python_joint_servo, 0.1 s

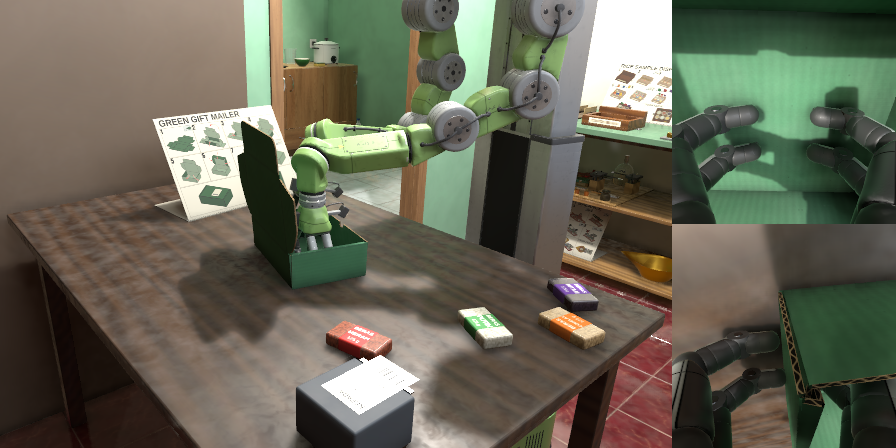R joints -3 -19 28 89 34 -97 -54, 469 -162 15, 29 8 -95, 5 99 11, 8, tips 18 -11 128, 18 13 138, -18 15 138, -18 -6 128. L joints -24 5 48 29 30 -99 -38, 512 7 1, 1 0 -100, 4 100 0, 39, tips 18 28 130, 18 -28 130, -18 -28 131, -18 28 131. Torso joints 709. Base. Camera 1002 1071 544, -43 -83 -35, -89 45 2
right.servo_j([-0.048, -0.326, 0.483, 1.560, 0.587, -1.697, -0.937])
right.gripper.move(0.008)
right.move_thumb(0.018, -0.011, 0.128)
right.move_index(0.018, 0.013, 0.138)
right.move_middle(-0.018, 0.015, 0.138)
right.move_ring(-0.018, -0.006, 0.128)
left.servo_j([-0.413, 0.093, 0.838, 0.513, 0.530, -1.725, -0.667])
left.gripper.move(0.039)
left.move_thumb(0.018, 0.028, 0.130)
left.move_index(0.018, -0.028, 0.130)
left.move_middle(-0.018, -0.028, 0.131)
left.move_ring(-0.018, 0.028, 0.131)
torso.move(0.709)
base.move(0.000, 0.000, 0.000)

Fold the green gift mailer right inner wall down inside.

right.servo_j([-0.051, -0.324, 0.486, 1.561, 0.589, -1.702, -0.940])
right.gripper.move(0.000)
right.move_thumb(0.018, 0.008, 0.118)
right.move_index(0.018, -0.013, 0.108)
right.move_middle(-0.018, -0.014, 0.107)
right.move_ring(-0.018, 0.025, 0.108)
left.servo_j([-0.414, 0.104, 0.814, 0.503, 0.522, -1.706, -0.672])
left.gripper.move(0.044)
left.move_thumb(0.018, 0.028, 0.131)
left.move_index(0.018, -0.032, 0.134)
left.move_middle(-0.018, -0.030, 0.131)
left.move_ring(-0.018, 0.029, 0.133)
